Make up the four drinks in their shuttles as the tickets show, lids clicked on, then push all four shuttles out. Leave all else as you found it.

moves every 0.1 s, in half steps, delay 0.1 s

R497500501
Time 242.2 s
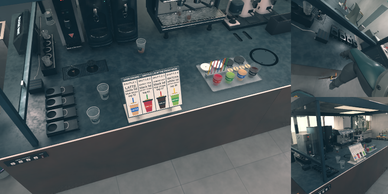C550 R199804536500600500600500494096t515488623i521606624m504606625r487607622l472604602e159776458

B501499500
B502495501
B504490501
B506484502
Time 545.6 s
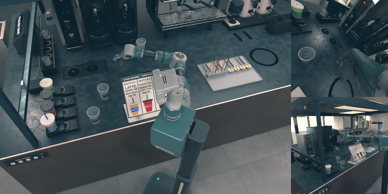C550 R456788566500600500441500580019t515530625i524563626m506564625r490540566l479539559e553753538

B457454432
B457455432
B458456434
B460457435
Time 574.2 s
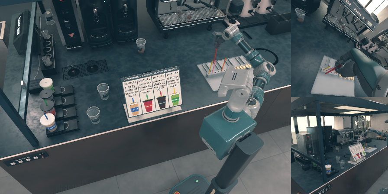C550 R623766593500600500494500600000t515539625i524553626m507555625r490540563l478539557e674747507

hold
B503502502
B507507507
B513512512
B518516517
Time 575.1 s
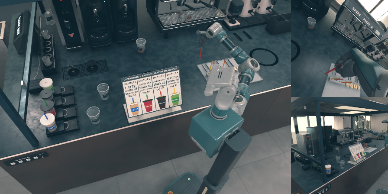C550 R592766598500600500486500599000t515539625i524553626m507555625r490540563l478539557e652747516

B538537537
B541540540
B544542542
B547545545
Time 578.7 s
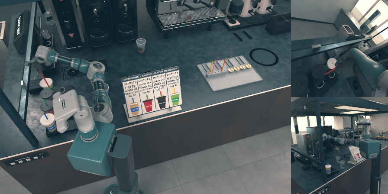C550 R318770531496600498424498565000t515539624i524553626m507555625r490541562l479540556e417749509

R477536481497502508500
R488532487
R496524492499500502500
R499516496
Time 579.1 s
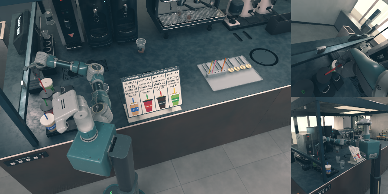C550 R313778528492600496425496566000t515539624i524553626m507555625r490541563l479540556e416752508

R501508496
R503502497
hold
hold
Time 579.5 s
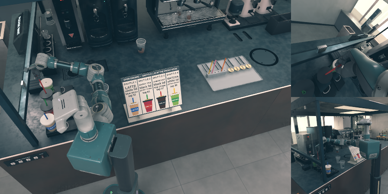C550 R313780528492600496425496566000t515539624i524553626m507555625r490541563l479540556e416753508

hold
R501502498
R501508498
R503516497
R503520497
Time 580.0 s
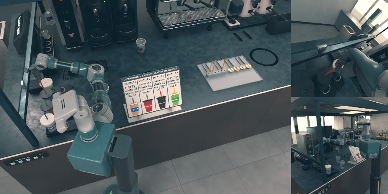C550 R312782528492600496425497566000t515539624i524553626m507555625r490541563l479540556e417753509

R503522497
R501520496
R501512496
R501504496
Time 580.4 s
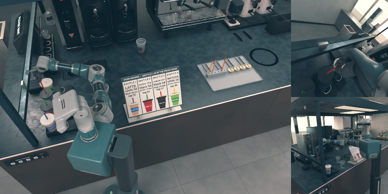C550 R313786528492600496425497566000t515539624i524553626m507555625r490541563l479540556e418754509

hold
hold
hold
R501518496
R501540496
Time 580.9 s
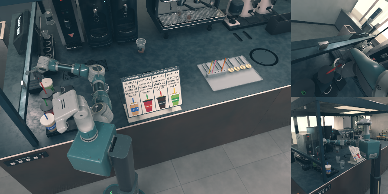C550 R313788528492600496425496566000t515539624i524553626m507555625r490541562l479540556e418755509

R503556499
R503562499
R503564497
R503560497e503512499
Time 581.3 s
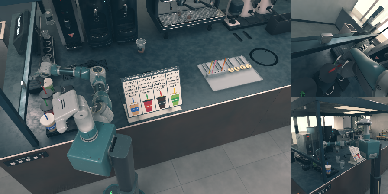C550 R313800528492600496425497566000t515539624i524553626m507555625r490541562l479540556e419758508

R503550497e503508499
R503536497
R501526496
R501518496
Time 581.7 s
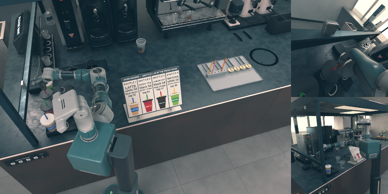C550 R313811528492600496425497566000t515539624i524553626m507555625r490541562l479540556e419760508

hold
R503502497
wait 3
Rt500501500
Rt499500500i500499500m500499500
Rt500499500i500501500m500501500
Rt500498500i500502500m500502500
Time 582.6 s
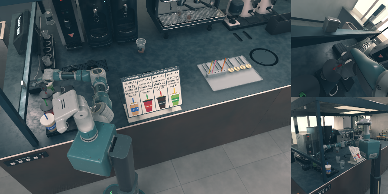C550 R313812528492600496425496566000t515539625i524553626m507554625r490541562l479540556e419761508

Rt500498500i500503500m500503500
Rt500497500i500504500m500504500
Rt500492500i499511499m500509500r500500501l500500501
Rt500494500i500509499m500507500r500500502l500500502
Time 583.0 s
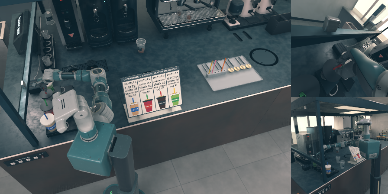C550 R313812528492600496425497566006t515536625i524556626m507558625r490541563l479540556e419761508

Ri500506500m500504501
Rr500500502
R501486498l500499501
R501466496r500499501
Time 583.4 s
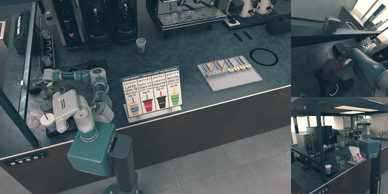C550 R313811528492600496425497566018t515531625i524564626m507563626r491541565l479540559e419760508

R509444503l500499501
R521428514503502497500
R530420523504502495500
R534420529503502492500
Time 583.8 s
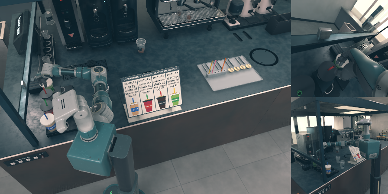C550 R316797531493600498426497567018t515531625i524564626m507563626r491540566l479539559e421756509

R536422531503502492500
R536424531503502492500
R531432526502502494500
R526448517502502494500
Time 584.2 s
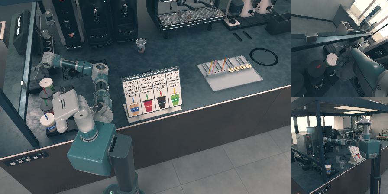C550 R323783538498600499427499568018t515531625i524564626m507563626r491540566l479539559e423753510

R518468510
R508486503
R503496499
hold
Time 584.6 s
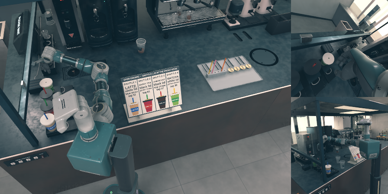C550 R325777540500600500427500568018t515531625i524564626m507563626r491540566l479539559e423751510

hold
B499499499
B495496496
B489491490
B482486485
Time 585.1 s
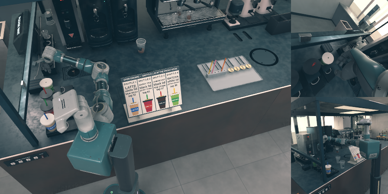C550 R327777541500600500428500569018t515531625i524564626m507563626r491540566l479539559e424751510

B476482480
B471478475
B466475471
B461472467
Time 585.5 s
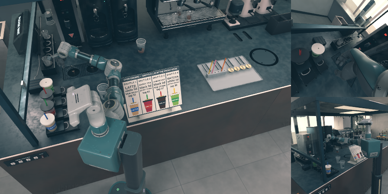C550 R356777557500600500433500574018t515531625i524564626m507563626r491540566l479539559e451751518

B457469464
B453466460
B449463458
B446461455
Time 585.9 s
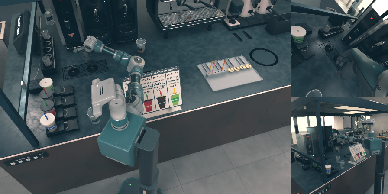C550 R393777573500600500441500581018t515531625i524564626m507563626r491540566l479539559e479751524

B444460453
B443460452
B442459452
B442458451
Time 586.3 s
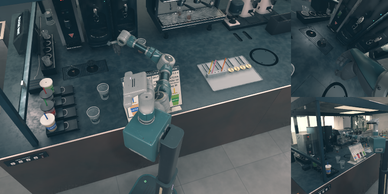C550 R457777590500600500455500589018t515531625i524564626m507563626r491540566l479539559e538751529

B442459451
B443460452
B444460454
B447462456
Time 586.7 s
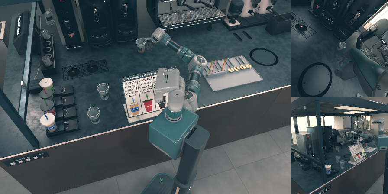C550 R508777597500600500467500594018t515531625i524564626m507563626r491540566l479539559e575751526

B450464458
B454466460
B458469464
B462472468
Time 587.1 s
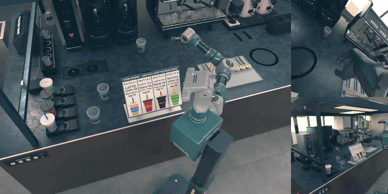C550 R559777597500600500479500598018t515531625i524564626m507563626r491540566l479539559e617751518

B467476472
B472479476
B478483481
B483487486
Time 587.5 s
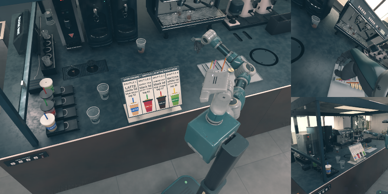C550 R592777593500600500487500599018t515531625i524564626m507563626r491540566l479539559e645751509

B489492491
hold
hold
hold
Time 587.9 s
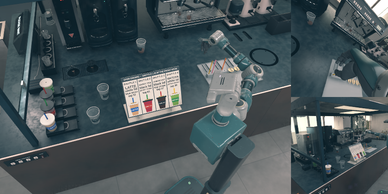C550 R601777592500600500489500599018t515531625i524564626m507563626r491540566l479539559e655751506

hold
hold
hold
hold
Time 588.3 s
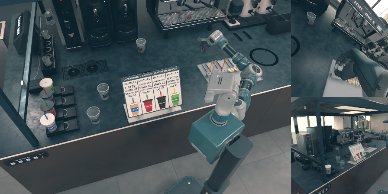C550 R600777592500600500489500599018t515531625i524564626m507563626r491540566l479539559e655751506

hold
hold
R516514503500502500500
R536530512500504500500
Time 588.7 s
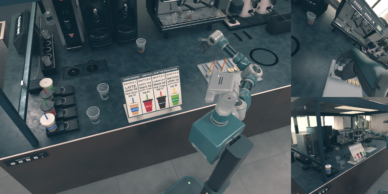C550 R601777592500600500489500599018t515531625i524564626m507563626r491540566l479539559e655751506

R554546521500506500500
R562556524502508501500
R565562527502508501500
R567560527500508500500
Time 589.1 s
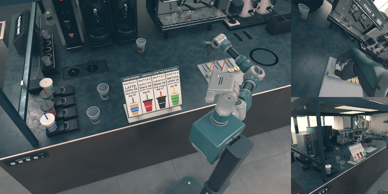C550 R615790598500600500494500600018t515531625i524564626m507563626r491540566l479539559e659753503

R561558525501508498500
R556554522503508499500
R543542517
R532530511500502500500
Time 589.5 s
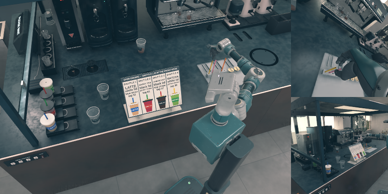C550 R627802604500600500499500600018t515531625i524564626m507563626r491540566l479539559e660755502

R520520505
R512512502
R506504500
hold
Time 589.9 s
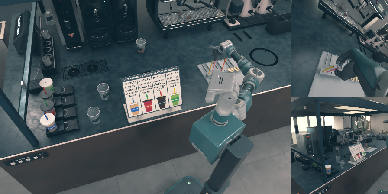C550 R630806606500600500499500600018t515531625i524564626m507563626r491540566l479539559e659756503

hold
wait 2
R492516499502502501500
R486536504
R489546502
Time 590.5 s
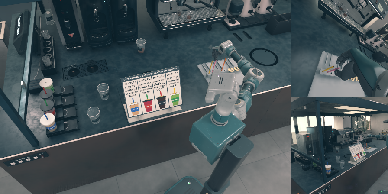C550 R629808606500600500500500600018t515531625i524564626m507563626r491540566l479539559e658758503

R494544498
R499534496
R501522496
R499510496
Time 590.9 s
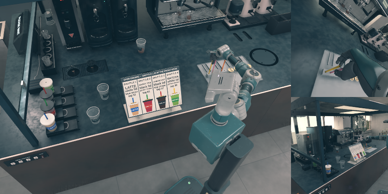C550 R628816607500600500500500600018t515531625i524564626m507563626r491540566l479539559e657760503

hold
hold
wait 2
Rt500506500i500493500m500494500
hold
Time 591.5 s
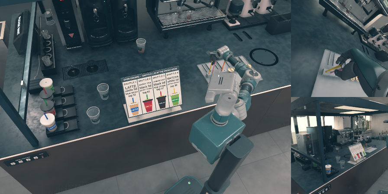C550 R628818607500600500500500600018t515531625i524564626m507563626r491540566l479539559e656761504

Ri500493500m500494500
Rt500505499i500492499m500494499
Rt500505500m500494500
Rm500494500
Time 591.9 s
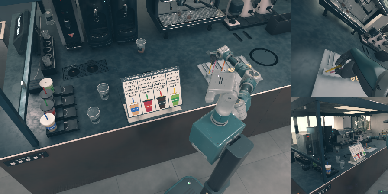C550 R628818607500600500500500600004t515537624i524556626m507556626r491540566l479539559e656761504

R499488496t500501499m500499499
R499470496t501502498i499498499r499500499l500500499
R499454496r499501498l500501498e502480501
R500448494t501504499i499497499m499498499e501482503
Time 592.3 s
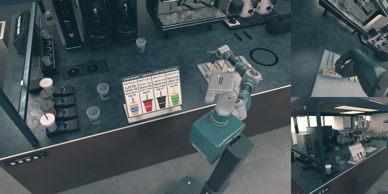C550 R628815607500600500500500600000t515538624i524552625m507554625r490540565l479539559e657760503

R500440494t500504500r500501498l500501498e499486504
R499430496
R499414497
R498406495
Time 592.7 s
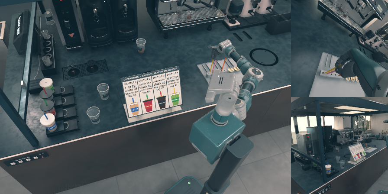C550 R628803607500600501500499600000t515539624i524551625m506553625r490541563l478540557e658755503

R490402492500498500500
R476406490498496499500
R455420484498494499500
R431438480500490500500
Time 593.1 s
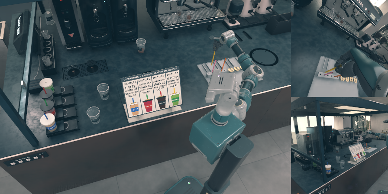C550 R625780606500600500499500600000t515539625i524551625m506553625r490541563l478540557e655750506

R415456477500488500500
R410470477500488500500e471492515
R419482478500490500500
R437488480500492500500
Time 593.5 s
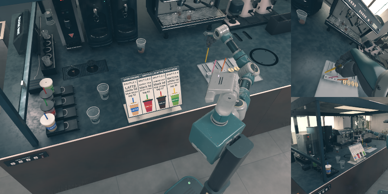C550 R609772603500600500491500600000t515539625i524551625m506553625r490541563l478540557e650749508

R458492486
R484494492500498500500
hold
hold
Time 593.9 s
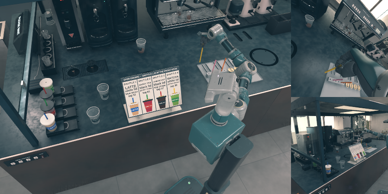C550 R600771600500600500487500599000t515539625i524551625m506553625r490541563l478540557e647749510

hold
B501501501
B504504503
B509508506
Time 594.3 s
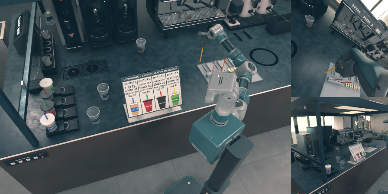C550 R600771600500600500487500599000t515539625i524551625m506553625r490541563l478540557e646749510

B515513509
B520518512
B524522515
B528526518
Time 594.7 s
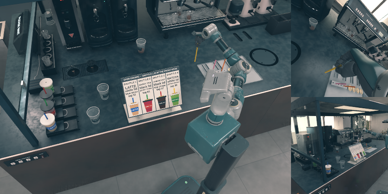C550 R587771602500600500485500599000t515539625i524551625m506553625r490541563l478540557e636749513

B532530521
B535533523
B538536525
B541539527
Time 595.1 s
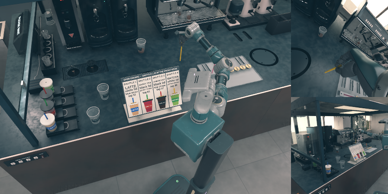C550 R556771605500600500479500598000t515539625i524551625m506553625r490541563l478540557e611749519

R499498496 B545542529
B547545531
B549547532
B550548533
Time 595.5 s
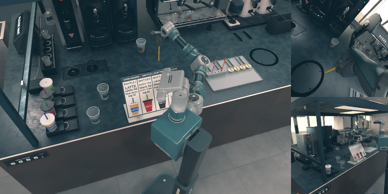C550 R512771605500600500470500596000t515539625i524551625m506553625r490541563l478540557e574749524

B551549533
B552550534
B552550534
B552550534
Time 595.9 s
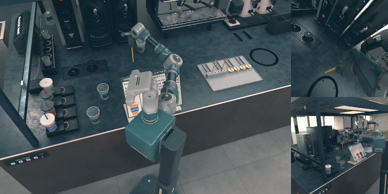C550 R454771600500600500460500592000t515539625i524551625m506553625r490541563l478540557e520749527

B552549534
B551548533
B549547532
B547545531
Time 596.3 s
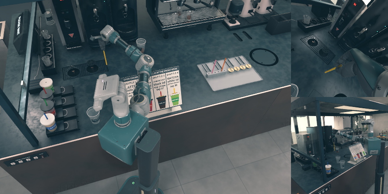C550 R409771591500600500452500588000t515539625i524551625m506553625r490541563l478540557e487749525

B545543530
B542540528
B539537525
B536534523
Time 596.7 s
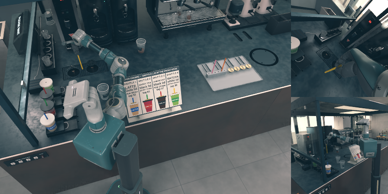C550 R365771578500600500444500583000t515539625i524551625m506553625r490541563l478540557e449749519

B533530521
B529526519
B524522516
B520519513
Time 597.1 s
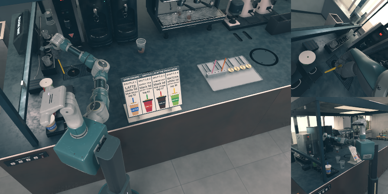C550 R335771566500600500439500579000t515539625i524551625m506553625r490541563l478540557e422749513

B515514510
B511510506
B506505503
hold
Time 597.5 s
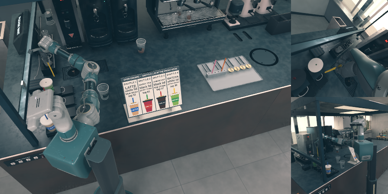C550 R320771560500600500436500577000t515539625i524551625m506553625r490541563l478540557e409749509

hold
hold
hold
hold
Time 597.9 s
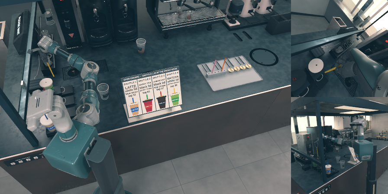C550 R320771560500600500436500577000t515539625i524551625m506553625r490541563l478540557e408749509

hold
hold
hold
R482504490499500502500
